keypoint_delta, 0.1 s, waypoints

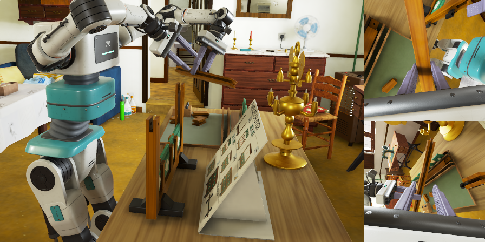R 35 192 1401, 62 60 51, -46 80 -38, 48. L 72 266 1557, -40 88 -27, -77 -48 -43, 35. Base. Camera 546, 1 29 96, 100 -3 0

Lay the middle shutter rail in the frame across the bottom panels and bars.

R499500501502501498501500498 L482472444524512507468480477 B500500500
